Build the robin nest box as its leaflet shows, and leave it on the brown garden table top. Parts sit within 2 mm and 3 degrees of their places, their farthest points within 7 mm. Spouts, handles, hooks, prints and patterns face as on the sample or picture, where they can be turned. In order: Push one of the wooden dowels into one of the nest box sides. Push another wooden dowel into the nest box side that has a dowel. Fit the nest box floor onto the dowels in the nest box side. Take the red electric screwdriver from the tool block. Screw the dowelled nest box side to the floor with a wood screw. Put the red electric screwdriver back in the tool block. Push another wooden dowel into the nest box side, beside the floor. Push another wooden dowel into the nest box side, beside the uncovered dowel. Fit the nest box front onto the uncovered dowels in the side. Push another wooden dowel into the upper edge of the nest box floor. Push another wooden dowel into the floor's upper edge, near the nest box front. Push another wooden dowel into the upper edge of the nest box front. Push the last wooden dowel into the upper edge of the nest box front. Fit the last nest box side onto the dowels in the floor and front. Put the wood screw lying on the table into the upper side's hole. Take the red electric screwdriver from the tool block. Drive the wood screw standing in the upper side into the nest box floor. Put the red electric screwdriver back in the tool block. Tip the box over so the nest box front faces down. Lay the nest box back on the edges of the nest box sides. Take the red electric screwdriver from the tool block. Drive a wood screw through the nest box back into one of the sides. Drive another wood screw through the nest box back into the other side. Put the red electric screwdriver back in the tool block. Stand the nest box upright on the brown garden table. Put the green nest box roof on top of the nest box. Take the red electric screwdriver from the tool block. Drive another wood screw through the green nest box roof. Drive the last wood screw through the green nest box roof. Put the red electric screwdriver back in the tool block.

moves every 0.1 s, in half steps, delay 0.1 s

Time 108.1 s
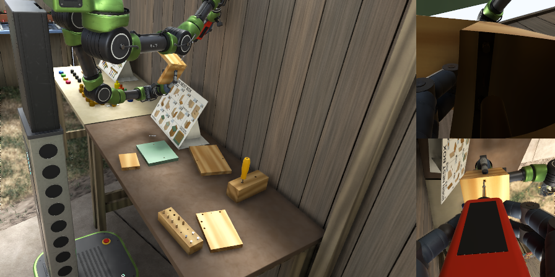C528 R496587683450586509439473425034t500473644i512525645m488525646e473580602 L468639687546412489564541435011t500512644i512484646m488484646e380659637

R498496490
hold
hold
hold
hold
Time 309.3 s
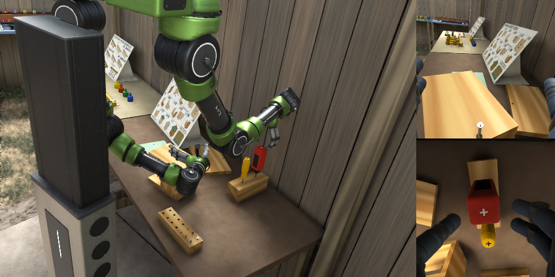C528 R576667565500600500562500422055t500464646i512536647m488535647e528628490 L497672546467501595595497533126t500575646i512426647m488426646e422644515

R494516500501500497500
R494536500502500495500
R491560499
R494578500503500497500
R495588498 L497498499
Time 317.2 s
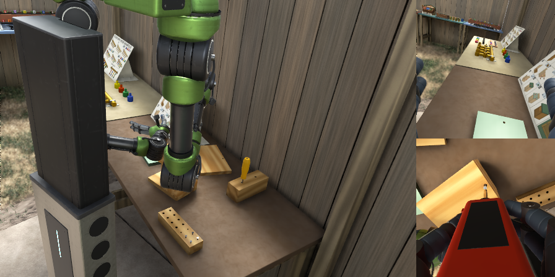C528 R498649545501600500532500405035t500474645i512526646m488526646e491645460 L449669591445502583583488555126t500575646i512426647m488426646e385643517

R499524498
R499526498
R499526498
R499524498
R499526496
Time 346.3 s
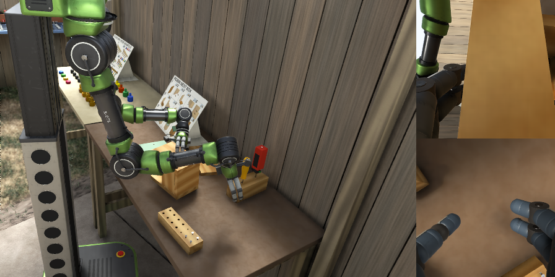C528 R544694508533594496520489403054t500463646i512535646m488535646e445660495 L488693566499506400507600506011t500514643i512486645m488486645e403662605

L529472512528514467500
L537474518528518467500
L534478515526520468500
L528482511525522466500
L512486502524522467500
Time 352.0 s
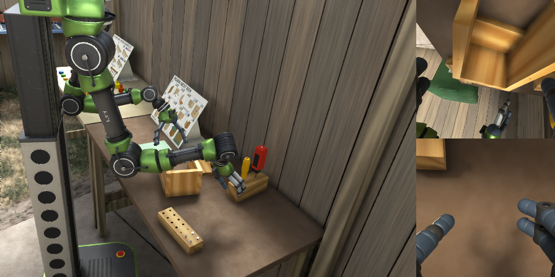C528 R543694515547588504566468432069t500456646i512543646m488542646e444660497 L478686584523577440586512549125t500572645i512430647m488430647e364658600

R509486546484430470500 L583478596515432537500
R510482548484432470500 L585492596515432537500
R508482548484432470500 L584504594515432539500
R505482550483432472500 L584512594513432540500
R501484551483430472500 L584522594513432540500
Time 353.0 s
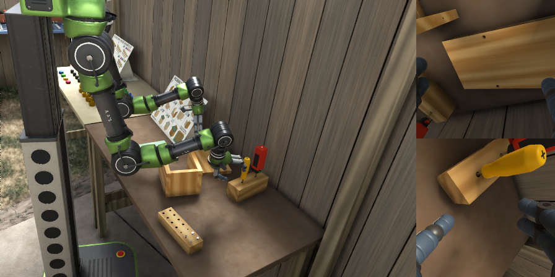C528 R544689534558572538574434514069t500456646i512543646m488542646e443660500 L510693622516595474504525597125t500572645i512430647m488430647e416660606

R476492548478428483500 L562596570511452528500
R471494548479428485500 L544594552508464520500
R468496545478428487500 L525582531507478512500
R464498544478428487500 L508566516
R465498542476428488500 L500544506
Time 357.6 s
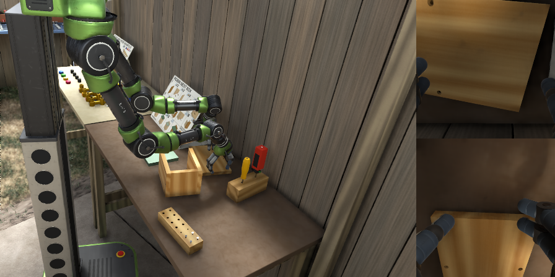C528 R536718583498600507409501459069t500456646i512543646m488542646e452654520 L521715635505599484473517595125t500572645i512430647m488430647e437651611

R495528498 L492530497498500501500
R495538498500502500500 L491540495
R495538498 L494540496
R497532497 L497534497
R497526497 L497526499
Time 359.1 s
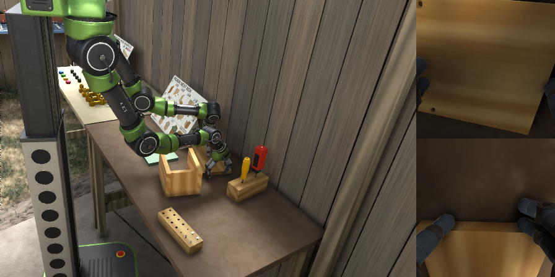C528 R535726585498600507408501460069t500456646i512543646m488542646e452653521 L520723632504598483473517595126t500574645i512430647m488430647e438651610

R495498510m500501501 Lt500494502
Lt500491503
Lt500489504
Lt500487505
Lt500485506
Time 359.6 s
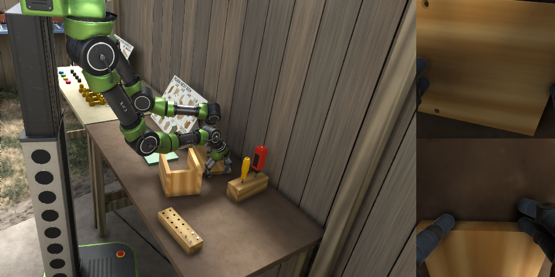C528 R534726586498600506408501460069t500456646i512543646m488543647e453653522 L520723631504599483472517595126t500579642i512430647m488430647e438651610

Lt500484506
Lt500482506
Lt500481506
Rt500498499 Lt500480506
Lt500480506
Rm500500499 Lt500479507
Rt500498500 Lt500479507
R497496508 L502494488t500478507
R497484508 L502484488t500478506
R496468506 L503470486t500478506
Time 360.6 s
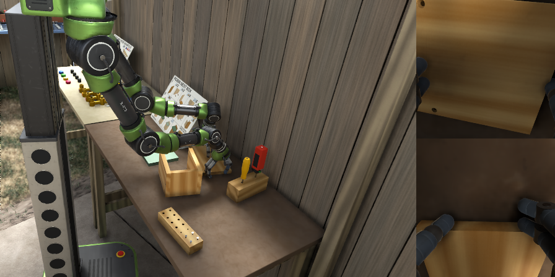C528 R534726585498600506408500460069t500456645i512543646m488543646e453653522 L520723632504599484472517595126t500575645i512430647m488430647e438651610

R494440500502500499500t500498501m500501501 L503442481497504499500t500478506
R491412493502504499500 L505416474497506499500t500477506
R487392484502506499500 L506394465499510498500
R484380476502508499500 L505384459499512498500t500477506
R482376471502510499500 L507378452497514499500t500476505
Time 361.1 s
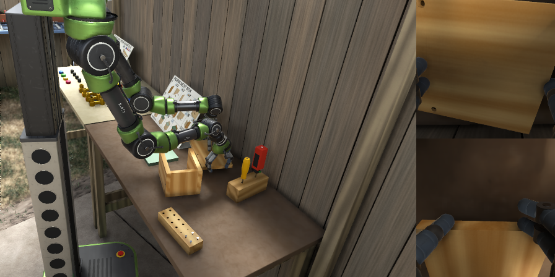C528 R534714583499600506407501463069t500456646i512543646m488543647e450655520 L521711630504599484475516595126t500574645i512430647m488430647e437652609

R480376465503512501500 L507378448497514499500
R475382454503516501500 L511384435497518499500t500476505
R470392441503520501500 L512394420497524499500
R462412420503526501500m500500499 L513414402496530500500
R456434405502532499500 L515436385496536500500
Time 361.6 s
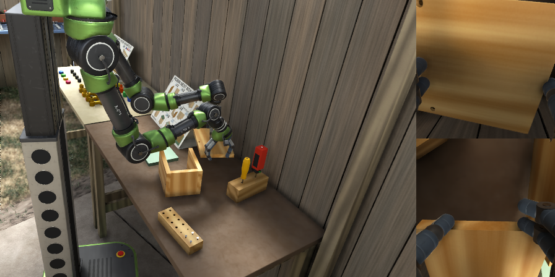C528 R531693572499600506404501473069t500456646i512543646m488543647e446657515 L523690621503599484485516597125t500572645i512430647m488430647e439651607

R452458394502536499500 L516460371496538501500
R451476390502538499500 L518478364498540501500t500476506
R453486398503536501500 L515490369498538501500
R459492413503532501500t500497499 L514496383497536499500
R467492433502526499500 L510496404497528499500
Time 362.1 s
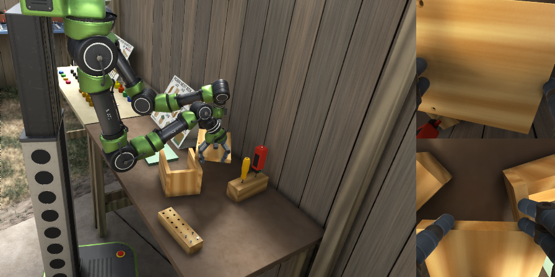C528 R523687551501600506400501496069t500456646i512543646m488543646e436661506 L527683600498599484508516598126t500573645i512430647m488430647e443649599

R477494453502520499500 L506496422496522500500t500475506
R483494474 L502498445
hold
hold
Rm500500501
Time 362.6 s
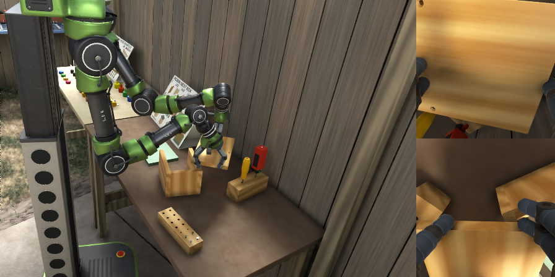C528 R519687541501600506400501507070t500456645i512543646m488543646e430662501 L529683590497599484518516597125t500572645i512430647m488430647e444647595

L495498487t500474506
Rt500497501
Lt500474505
B498498505
Rt500498500 B495493514
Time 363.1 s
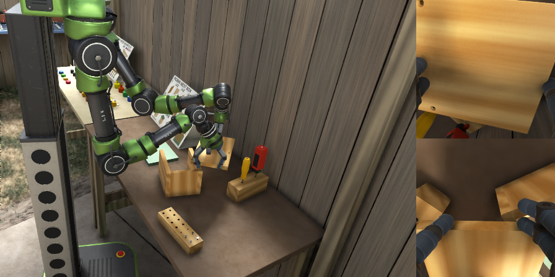C528 R519687541501600506400501507070t500456646i512543646m488543647e429662501 L529683589497599484518517597125t500572645i512430647m488430647e444647595

B491488525
B488482536
B485478545
Rm500501499 B483473554
B480469561
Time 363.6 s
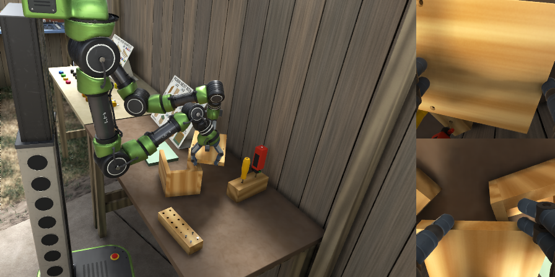C528 R515687547500600506400501496070t500456646i512543646m488543647e431662497 L519683597499599483507517598124t500571645i512430647m488430647e436647592

B478465569
B476463575
R500494511t500498499 B476461579
B475459582
B474458584
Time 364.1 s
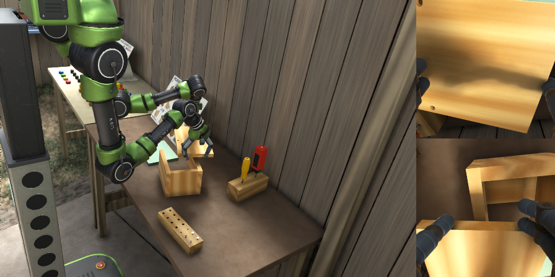C528 R505687559499600506405501470069t500456645i512543646m488543646e436662489 L496683607503599484481517597124t500571645i512430647m488430647e417647582

Rt500497500 Lt500475506 B473457585
B474458584
B475459581
B476461577
B477464572
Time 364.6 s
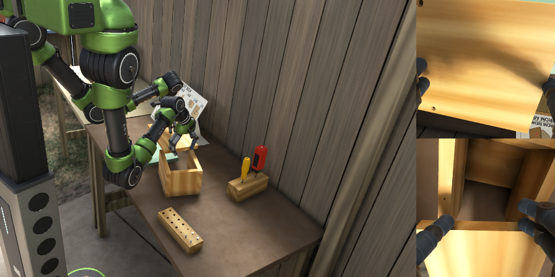C528 R488687569497600505419501441069t500456645i512543646m488543646e446662481 L464683612508599486451517586125t500572646i512430647m488430647e396647561

B479467567
Rm500500501 Lt500475505 B481471559
B484475551
B487480541
Lt500475505 B490485532
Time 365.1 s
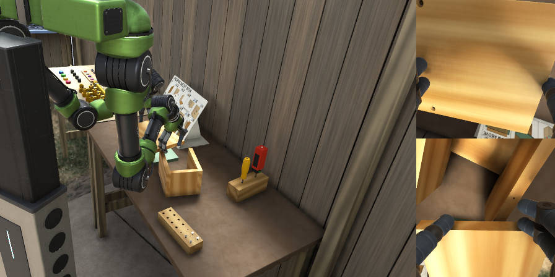C528 R477687572496600505432501427069t500456645i512543646m488543647e452662478 L445683610511599488436517575125t500572646i512430647m488430647e389647549

Rt500497501 B493490521
B496495511
hold
Rt500497500m500500499
hold
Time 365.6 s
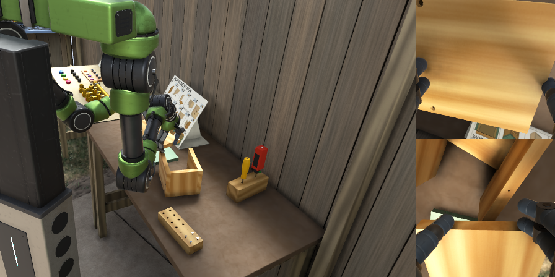C528 R474687573496600504436501423070t500456646i512543646m488543647e454662477 L440683609512599488432517571125t500572646i512430647m488430647e387647543

hold
hold
R498494494503502501500t500497499 L520498479499506498500
R506494483503508501500 L535498473499512498500
R520494462503516501500 L559498460497520499500
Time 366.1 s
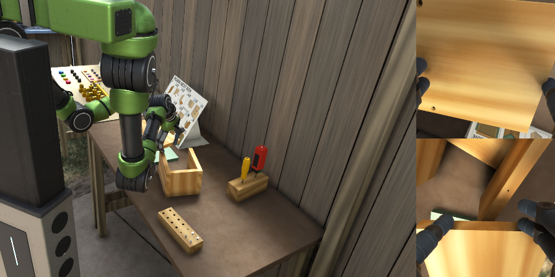C528 R474687572496600504436501424070t500456646i512543646m488543646e454662477 L441683608511599488433516572125t500572646i512430647m488430647e387647543

R531494443503524501500 L583498448497528499500
R544494425503530501500t500498500 L602498436497534499500
R549494416503534501500 L614498429497536499500
R552494413503536501500 L620498423497538497500
R552494413503538501500 L622498422497540497500
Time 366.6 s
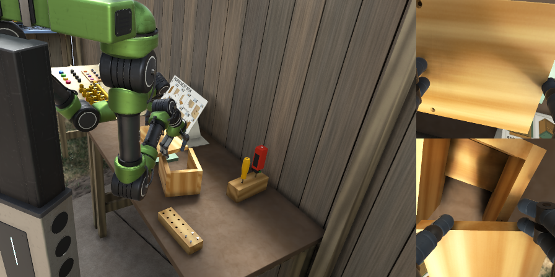C528 R483687559497600505423501436070t500456645i512543646m488543646e453663468 L456683601508599486446516583124t500571646i512430647m488430647e393645542

R551496416503538501500 L621498420497540497500
R550498418503536501500m500501501 L619500421497540497500
R542508432502532499500 L604510427497534499500
R533520446502526499500 L585524437497528499500
R520530469 L556536452
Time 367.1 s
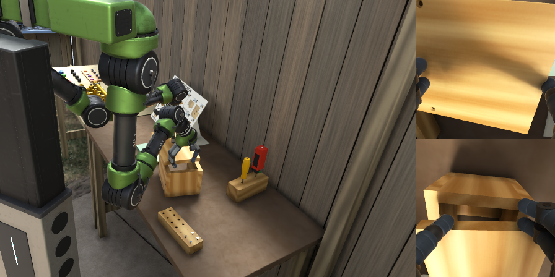C528 R494688543497600506410500456070t500456645i512543646m488543647e449662457 L477684589504599484468517593124t500571646i512430647m488430647e405638539

R508534488 L533538468497512497500
R500524500 L515528479t500476505
Rm500500499 L507516484
R495502509503500501500
hold
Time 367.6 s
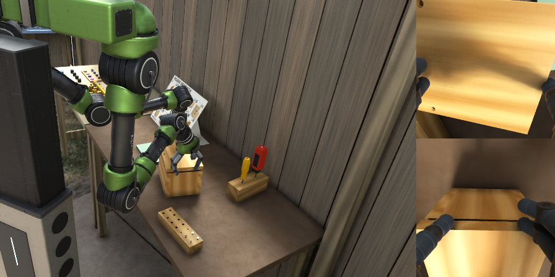C528 R496693539498600506408500461069t500456645i512543646m488543647e447662453 L483689587504599484473517595124t500571646i512430647m488430647e409635538

Rm500501500
hold
hold
R494496513502498499500 L500504489497500499500
R496498517501496497500 L499506492
R496500517 L499510492495498498500t500477505
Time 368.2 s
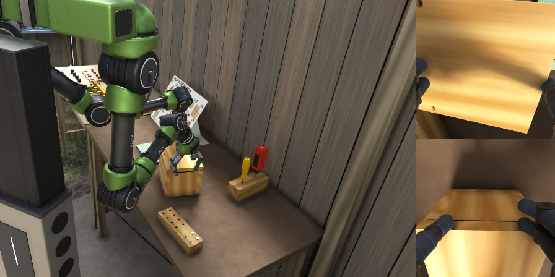C528 R496694539498600505408500462070t500456645i512543646m488543647e447662453 L483690587504599484473517595124t500571646i512430647m488430647e409635538

R496502517 L501510491
R495502515 L500510489
R495502510
R496500506t500498501 L500504489
R496498501 L500502494
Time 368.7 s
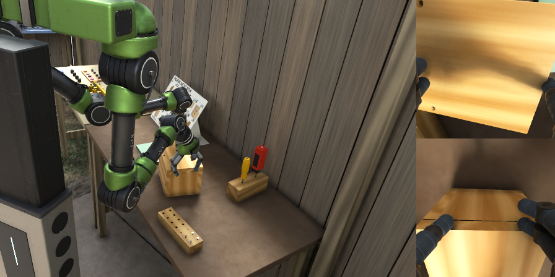C528 R496695540498600504408500461070t500456645i512543646m488543647e447662454 L483692587505598483472518594124t500571646i512430647m488430647e409635539

R497496499 L497502499
R499496496t500498500 L497500499
Lt500481504
Lt500484503
Rt500498499 Lt500487503
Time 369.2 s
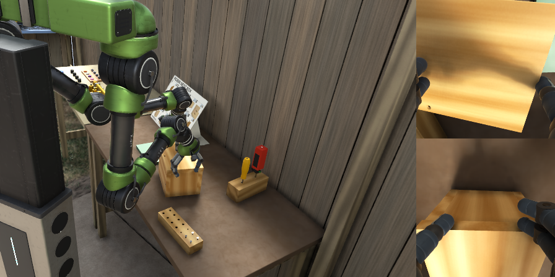C528 R496695539499600505408501461070t500456646i512543646m488543647e447662453 L482692588505598482472518594117t500564648i512430647m488430647e409635539

Lt500489502
Lt500491502
Lt500493502
Lt500494502
Lt500495501
Lt500496501
Lt500497501
Rt500499500 Lt500497501
R496496506 L499500496t500497501
R494498507 L497500499t500498501
R495498509 Lt500498500
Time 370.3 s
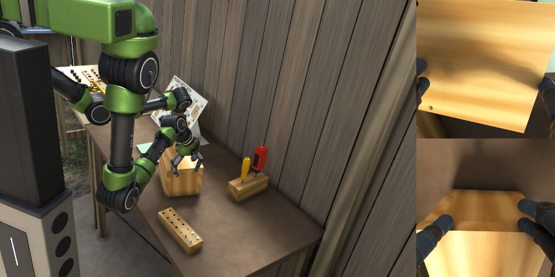C528 R496695539498600505408501460070t500455645i512543646m488543647e447662453 L482692588505598482473519594121t500568647i512430647m488430647e409635539

R494498507 L496500501t500498500
hold
R496496501 L496500501t500497501
Rt500500501 Lt500498501
R497496499 L496500501
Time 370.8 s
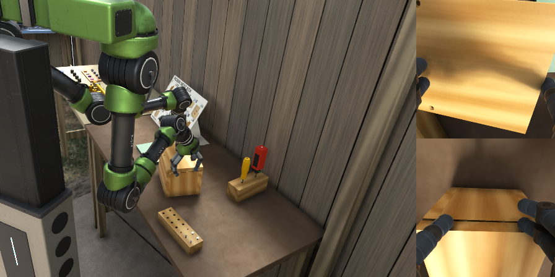C528 R496695540498600506408501460070t500455645i512543646m488543647e447662453 L482692589505598482473519594123t500570646i512430647m488430647e409635539

R499498496
Rt500501500
R498498494 L496498501t500499500
R498498494t500501499 L497498503
R499498492 L495498504t500501500
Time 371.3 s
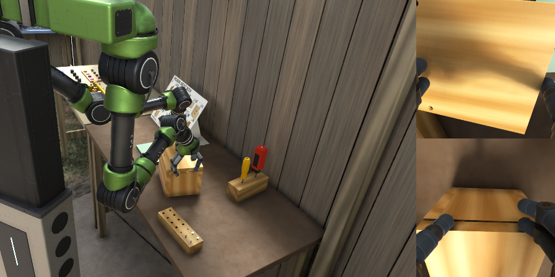C528 R496695540498600506408501460070t500456646i512543646m488543647e447662453 L482692589505598481473519594122t500569646i512430647m488430647e409635540

R499498492 L496498506
Rm500499500 L495498504t500502499
hold
hold
hold
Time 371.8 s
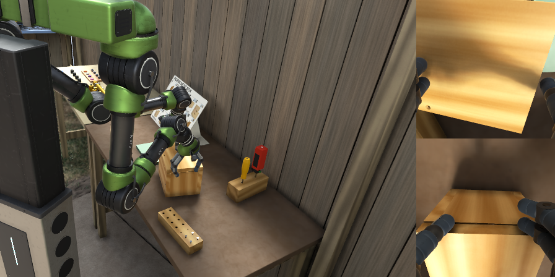C528 R496695539498600506408501460069t500456645i512543646m488543647e447662452 L482692590505598481473519594124t500571646i512430647m488430647e409634540

hold
hold
L496498500
L494498500
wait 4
R498500501501498502500 L497498493504500500500
R499502503 L499500487
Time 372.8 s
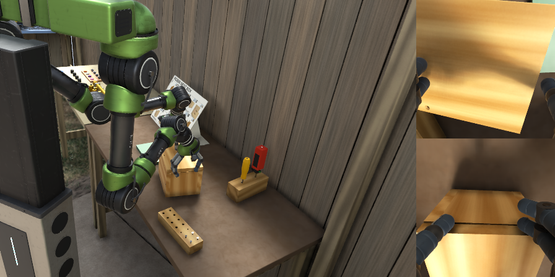C528 R496695539498600506408501460069t500456645i512543646m488543647e447662452 L481692590505598481473519594124t500571645i512430647m488430647e408635540

R500502504503498501500 L501500487504500500500
L500498489
R497500503 L500498494
L498498494
R495498504 L498498494
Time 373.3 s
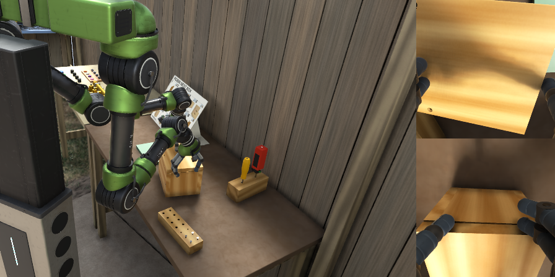C528 R497695539497600507409500459069t500456645i512543646m488543647e447662453 L482692589505599483473517595124t500571645i512430647m488430647e408635539

hold
R496498501 L499498496
L499498496
R497498497t500499500 L499498496
Lt500499501
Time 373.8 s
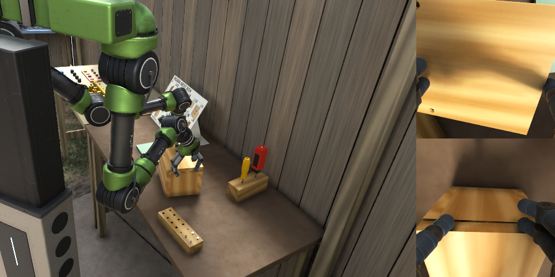C528 R496695540497600507409500459069t500456645i512543646m488543647e447662453 L482692588505599484473517595125t500572645i512430647m488430647e408636539

L499498496
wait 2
R497498497 L497498499t500498501
Rt500500501 L496498500
R499498496 L496498501t500497501
hold
R499498496 L496498501
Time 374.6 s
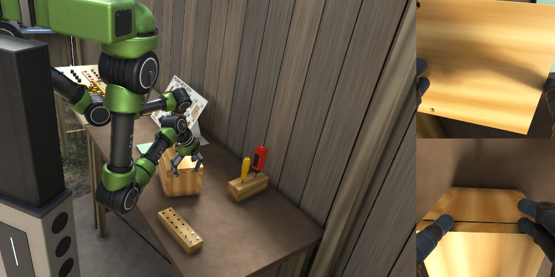C528 R496695539497600507409500459070t500455646i512543646m488543647e447662452 L482692588505599484473517595125t500572646i512430647m488430647e408636538

R499498496t500500499 L496498501
R498498494 L496498501
R498498494 L495498504
R499498492 L495498504
L495498504t500501500
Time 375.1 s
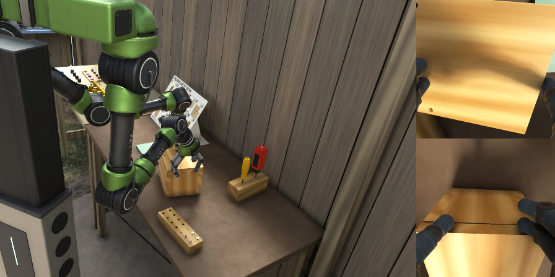C528 R497695539497600507409500459070t500456645i512543646m488543647e446662452 L482692588505599484473517595124t500571646i512430647m488430647e408636539

hold
hold
hold
R497500503 L499500498
R498500505499498498500 L500500496
R497500508
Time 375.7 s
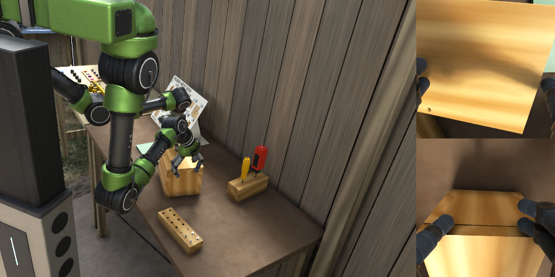C528 R497695538497600507409500459070t500456645i512543646m488543647e446662452 L482692589505599483473517595125t500572646i512430647m488430647e408635539

L500498494
hold
R496498501 L498498494
R496498501 L499498496
L499498496
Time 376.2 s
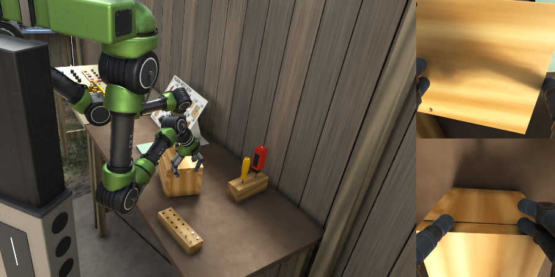C528 R497695539498600507409501458070t500456645i512543646m488543647e446662452 L482692588505599484473517595125t500572646i512430647m488430647e408635539

R496498501 L499498496
hold
R496498500t500501500 L496498495
R495498498 Lt500499500
R495498498500500500500t500501501
hold
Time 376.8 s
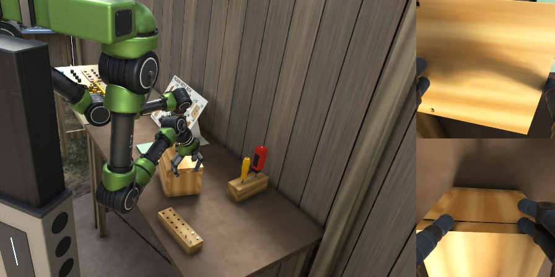C528 R496695540498600507409501459070t500456645i512543646m488543647e447662452 L482692588505599484473517595126t500573646i512430647m488430647e408636538

Lt500498500
R497498497 L497498499
L496498501
R499498496
Rt500500499 L496498501t500498501
R499500496
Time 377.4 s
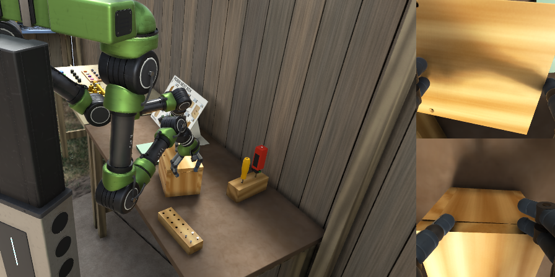C528 R496695539498600506409501459069t500456646i512543646m488543647e446662452 L482692588505599483473517595125t500572645i512430647m488430647e408636538

R499500496 L496498501
R498500494 L496498501
R500498494 L495498504
R499498492 L496498506t500501500
hold
hold
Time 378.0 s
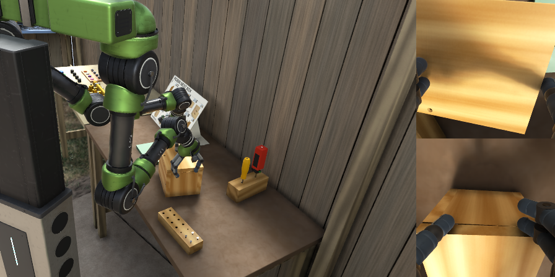C528 R497695538498600506409501459069t500456645i512543646m488543647e446662451 L482692589505599483473517595124t500571646i512430647m488430647e408635539

hold
R497498499
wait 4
R496498500
hold
hold
hold
R499498503 L499498496500498500500
R500498506 L498498494
R501498508 L499498492
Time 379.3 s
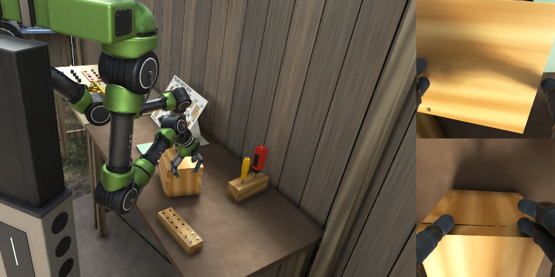C528 R496695538498600506409501459069t500456645i512543646m488543647e446662451 L482692589505599483472517595125t500572646i512430647m488430647e408635539

L498498494500498500500
R498498505 L498498494
L498498494
hold
R496498501
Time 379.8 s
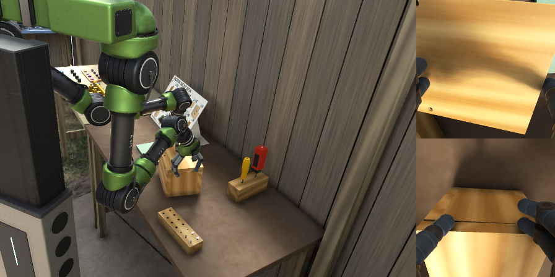C528 R497695540498600506409501459069t500456645i512543646m488543647e447662453 L482692588505599483471517594125t500572646i512430647m488430647e408635539

R496498500 L499498496
R494498500500502500500 L499498496500502500500
R493498498 Lt500499500
R493498498t500499501 L499498498500504500500
R493498498500502500500 L497498499
R495498498 Lt500498501
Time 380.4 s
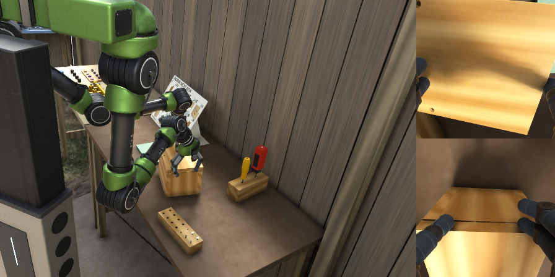C528 R496695540498600506409501460069t500456645i512543646m488543647e447662453 L482692588505599483472517595126t500573645i512430647m488430647e408635538

hold
R497500497t500501500m500501500 Lt500497501
hold
R499500496 L498498501
L496498501
R499498496t500501499
R499498496 L496498501
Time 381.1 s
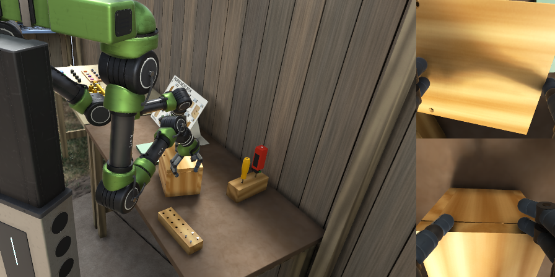C528 R496695539498600506408501460070t500456646i512543646m488543647e447662452 L482692588504599483473517595125t500572645i512430647m488430647e409635539

R498498494 L496500501
R498498494 L495500504
R499498492t500499500 L495498504t500501500
L495498504
hold
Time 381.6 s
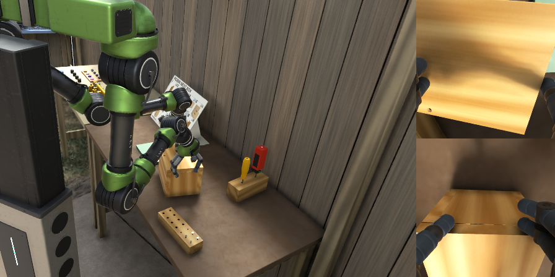C528 R496695539498600506408501460069t500456645i512543646m488543647e446662452 L482692589504599483473517595124t500571646i512430647m488430647e408635539

hold
hold
R497484499 L497484499
R497468499 L497466499
R497446499 L497446499
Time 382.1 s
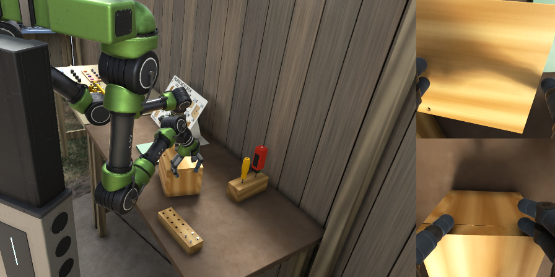C528 R496694538498600506408501460070t500456645i512543646m488543647e446662452 L482692589504599483473517595125t500572646i512430647m488430647e408635539

R497436499 L497436499
R497446499 L497448499
hold
hold
hold
